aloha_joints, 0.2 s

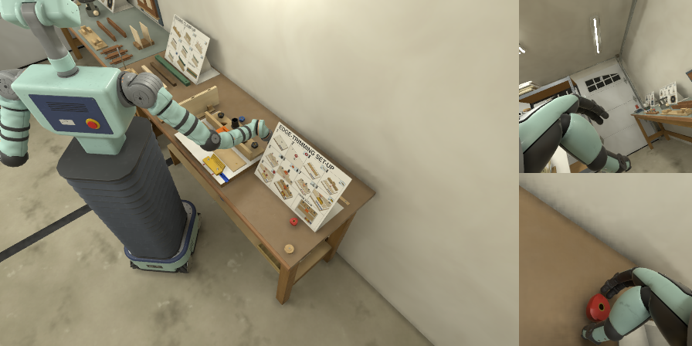R joints -7 39 22 60 25 -54 66, 233 -712 21, 0 0 -100, 26 -97 0, 52, tips 13 7 105, 20 71 105, 5 71 105. L joints -30 18 46 106 102 -23 -35, 252 618 253, 78 14 -61, -46 -54 -71, 60, tips 12 -3 104, 18 -76 105, 4 -76 105. Torso joints 407. Base. Camera -822 -717 1182, 60 5 -80, 8 -100 0
[-0.519, 0.310, 0.800, 1.842, 1.778, -0.406, -0.608, 0.75, 0.012, -0.003, 0.104, 0.018, -0.076, 0.105, 0.004, -0.076, 0.105, -0.127, 0.681, 0.388, 1.041, 0.445, -0.938, 1.151, 0.64, 0.013, 0.007, 0.105, 0.020, 0.071, 0.105, 0.005, 0.071, 0.105, 0.407, 0.000, 0.000, 0.000]

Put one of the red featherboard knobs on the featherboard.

[-0.519, 0.310, 0.800, 1.842, 1.778, -0.406, -0.608, 0.75, 0.013, -0.003, 0.104, 0.018, -0.076, 0.105, 0.003, -0.077, 0.105, -0.129, 0.679, 0.388, 1.044, 0.443, -0.938, 1.152, 0.54, 0.013, 0.011, 0.105, 0.020, 0.066, 0.105, 0.005, 0.066, 0.105, 0.407, 0.000, 0.000, 0.000]
